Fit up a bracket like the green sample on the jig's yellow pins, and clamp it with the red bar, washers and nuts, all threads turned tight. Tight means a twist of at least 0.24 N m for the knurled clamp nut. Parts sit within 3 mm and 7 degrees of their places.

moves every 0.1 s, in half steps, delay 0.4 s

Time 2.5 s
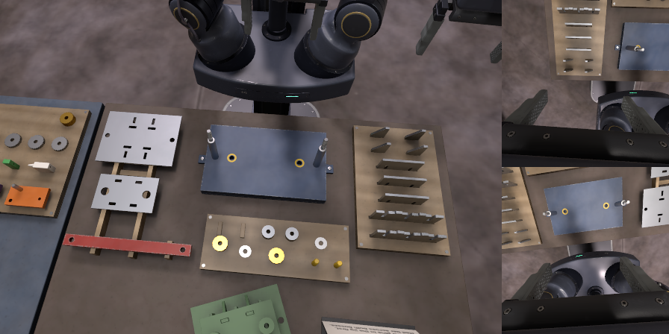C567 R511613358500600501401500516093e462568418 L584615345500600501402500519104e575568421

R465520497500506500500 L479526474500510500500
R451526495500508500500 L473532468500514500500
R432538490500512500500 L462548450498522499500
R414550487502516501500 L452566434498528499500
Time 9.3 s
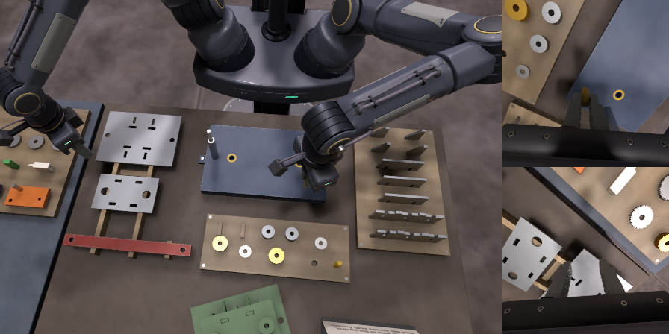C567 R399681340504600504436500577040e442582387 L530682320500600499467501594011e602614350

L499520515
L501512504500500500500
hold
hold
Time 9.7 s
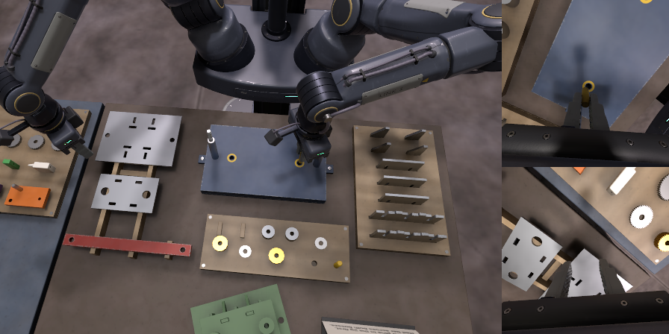C567 R399681340504600503436500577040e442581387 L529685335500600500467500594011e604610353

hold
L501510503
L503520503
L503524503
L501518503
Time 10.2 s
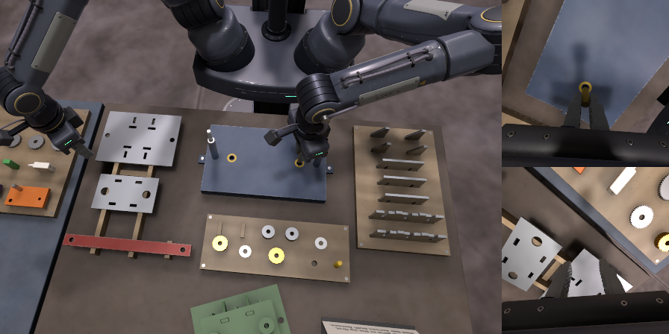C567 R399681340504600503436500577040e442581387 L529687336500600500467500594011e604611353

L500510500
hold
hold
L501498503
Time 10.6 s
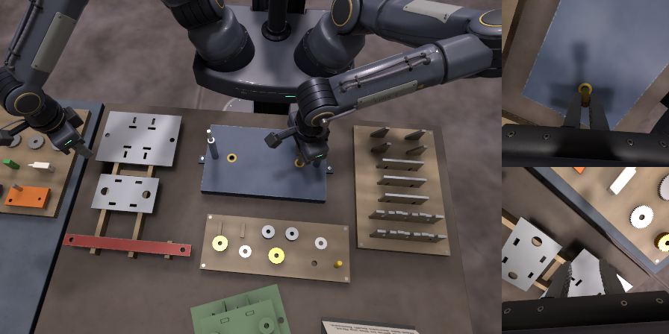C567 R399681340504600503436500577040e442581387 L530691336500600500467500594011e604613352

hold
L501506503
L499514502
L499518502
L502514501
L501506503
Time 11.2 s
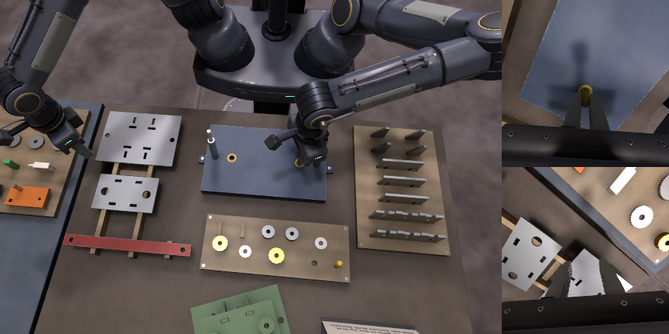C567 R399681340504600503436500577040e442581387 L530692336500600500467500594011e604613351

hold
hold
L501502503500500500515
hold
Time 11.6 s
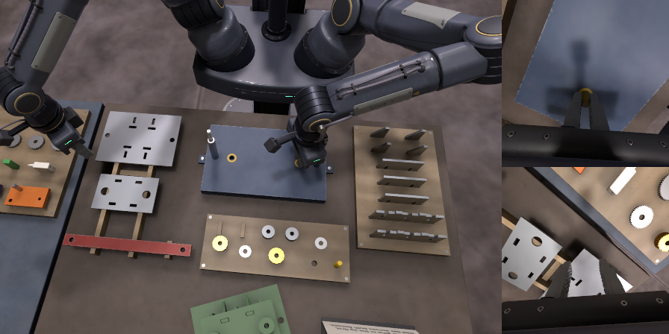C567 R399681340504600503436500577040e442581387 L529696336500600500467500594011e603615350

hold
hold
hold
hold
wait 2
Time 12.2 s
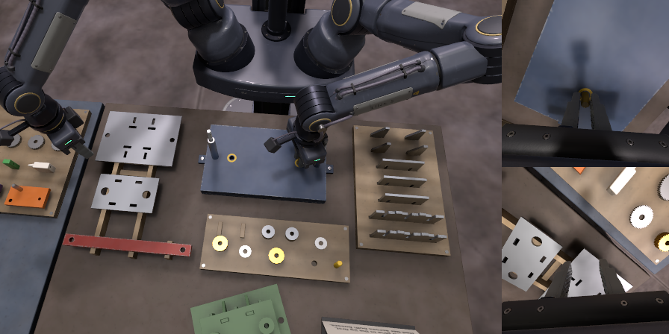C567 R399681340504600503436500577040e442581387 L529696336500600500467500594022e603615350

L502478501e503494505
L502454501500498500504e504484512
L503440499500486500500e503474518
L503436490500472500500e499468521
L506442477500464500500e498470518
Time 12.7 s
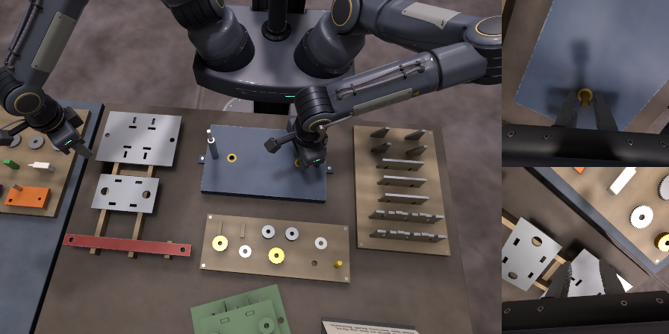C567 R399681340504600503436500577040e442581387 L530696336500600500467500594026e603615350

L511450461500460500500e498478514
L515466448500460500500e496490505
L517482442500462500500e494500498
L520496439500462500500e494506492
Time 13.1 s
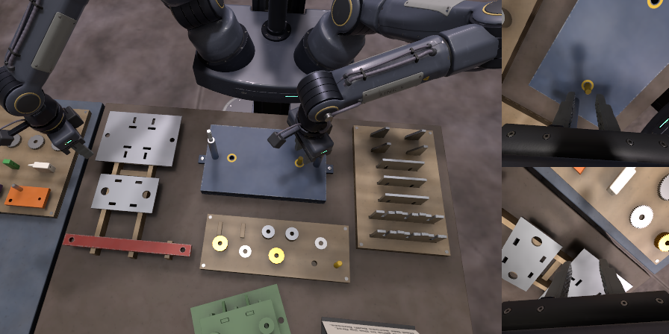C567 R399681340504600503436500577040e442581387 L530683335500600500455500589030e604609354

L519502437500460500500e492510487
L519508437498462499500e490514484
L518512439498462499500
L519512437500460500500
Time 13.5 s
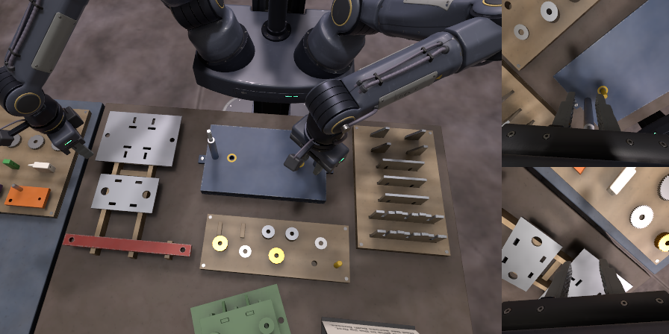C567 R399681340504600503436500577040e442581387 L533677323500600500431500572030e604607356

L518510439500462500500
L518510439498462499500
L519512437498460499500e484524478
L519512437498462499500
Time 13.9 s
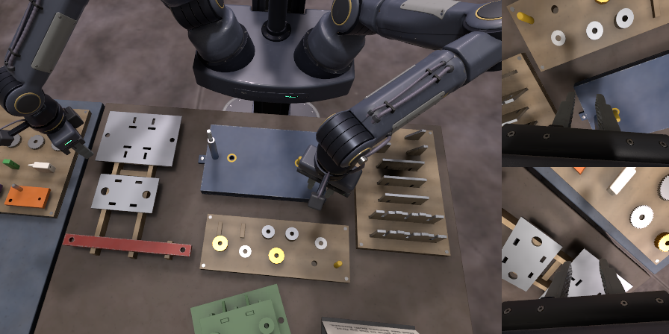C567 R399681340504600503436500577040e442581387 L537679309500600500413500549030e602609353

L519512437498462499500
L518510439497462501500
L519510437499460502500
L518510439500462500500
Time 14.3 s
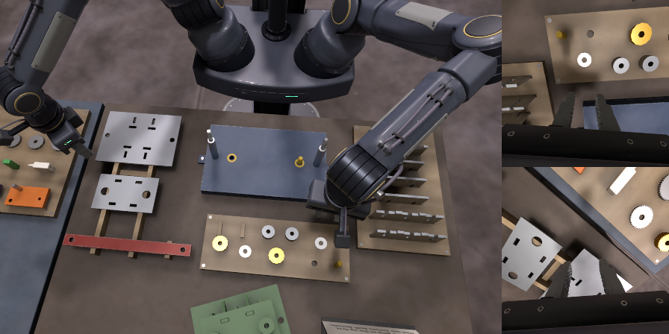C567 R399681340504600503436500577040e442581387 L540682295500600501402500521030e598613349

L516510444498466499500
L511506459498474499500
L509504473498482499500
L504502489
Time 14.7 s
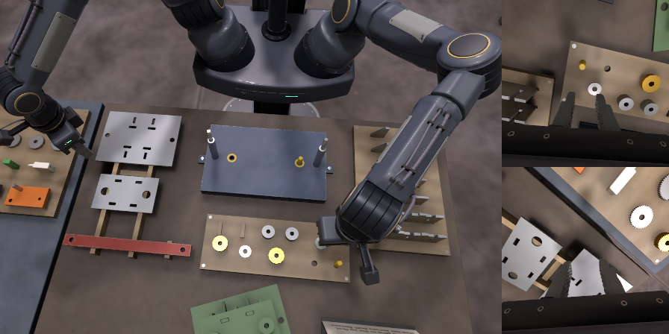C567 R399681340504600503436500577040e442581387 L544684281500600501400500493030e593618344

hold
L501498503500500500500
hold
hold
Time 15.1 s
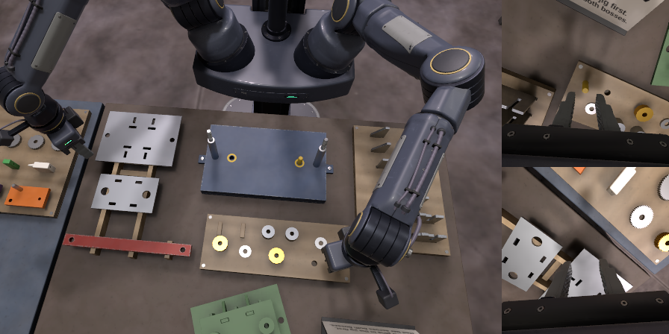C567 R399681340504600503436500577040e442581387 L546686273500600500403500476030e587622340

L500512500e502518494
L500526500e502522492
L500536500
L502536501
L501532503
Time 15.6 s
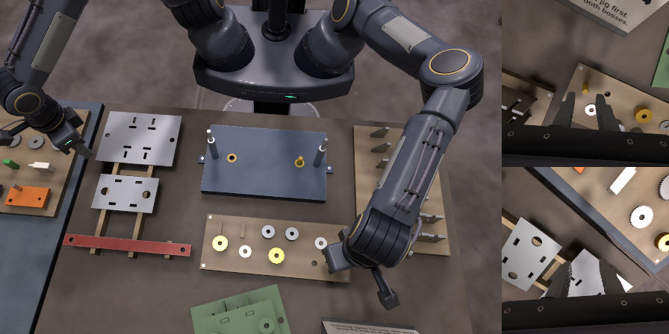C567 R399681340504600503436500577040e442581387 L546686273500600500403500476030e587622340

L501524503
hold
L501502503
L499498502500498500470
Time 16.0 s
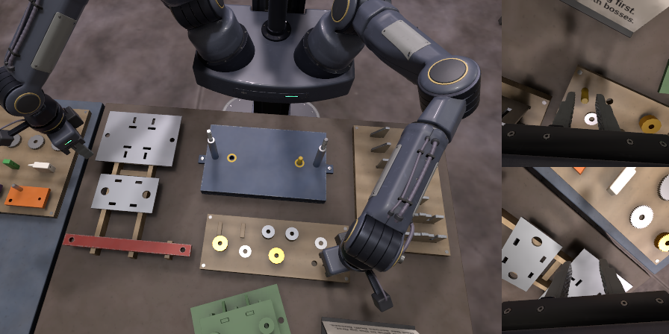C567 R399681340504600503436500577040e442581387 L546694272500600500403500476030e587626339

hold
hold
hold
hold
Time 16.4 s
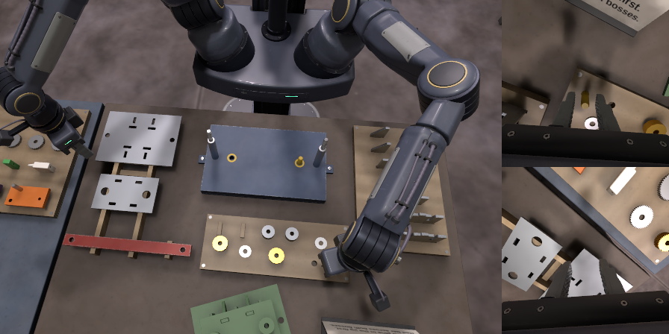C567 R399681340504600503436500577040e442581387 L546696272500600500403500476030e588627338

hold
L501498503
hold
hold
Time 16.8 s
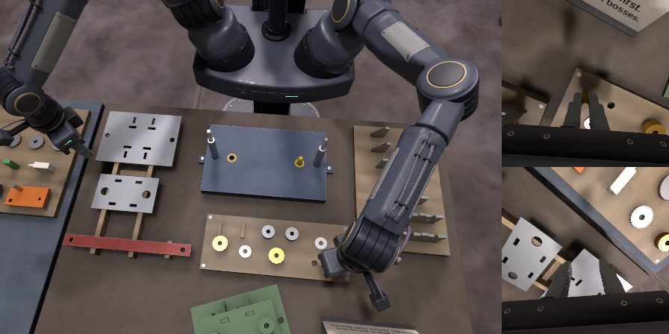C567 R399681340504600503436500577040e442581387 L546696272500600500403500475011e587627338

L501480503
L501460503
L499452504
L492454510500496500500
L476460528500488500500
L460468546500484500500e504474514
L445478564500480500500e506474515
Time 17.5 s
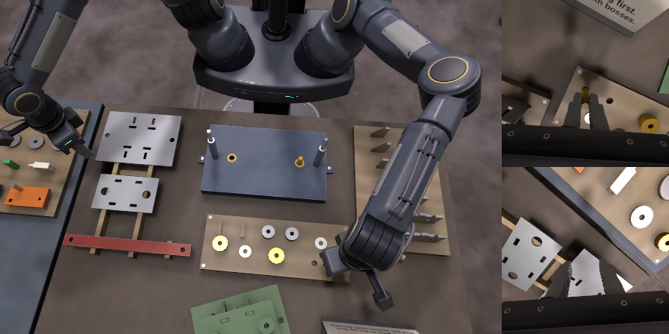C567 R399681340504600503436500577040e442581387 L546691273500600500403500475011e587625339

L438486574500476500500
L431490581500476500500
L432494579500476500500
L430496580499474502500
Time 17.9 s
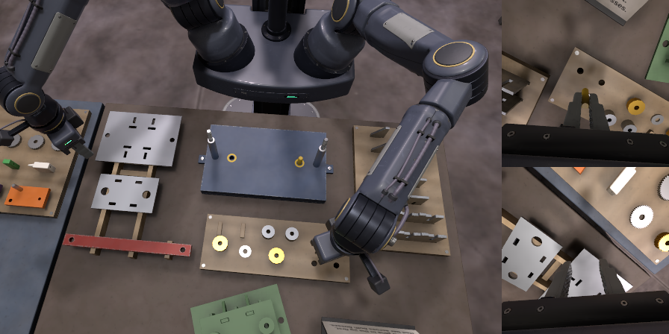C567 R399681340504600503436500577040e442581387 L540684279500600500406500466011e587619341

L432496579501474503500e479480506
L431494581502476501500e473482504
L430494580502476501500e467482504
L430494580500474500500e460480506
